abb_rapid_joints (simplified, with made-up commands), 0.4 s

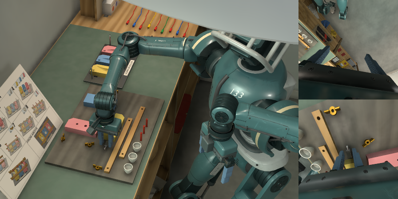R joints 81 43 -92 97 -97 82 7, 478 -199 41, 0 1 -100, 73 -68 0, 26. L joints -10 129 39 116 -45 92 -135, 323 263 345, 0 0 -100, 0 100 0, 110. Torso joints 403. Base. Camera 879 947 1336, -34 -67 -66, -91 42 4
T_ROB_R: MoveAbsJ [81.1,43.5,-92.2,96.7,-97.3,82.2,6.8], v10, fine, tool0;
T_ROB_R: g_MoveTo 25.8;
T_ROB_L: MoveAbsJ [-9.8,128.8,39.1,116.4,-44.7,92.3,-135.5], v10, fine, tool0;
T_ROB_L: g_MoveTo 110.0;
Set_torso [403.0];
Set_base [0.0,0.0,0.0];

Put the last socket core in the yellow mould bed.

T_ROB_R: MoveAbsJ [80.5,43.4,-92.4,96.4,-97.8,81.6,6.7], v20, fine, tool0;
Set_base [-0.1,-0.1,0.0];
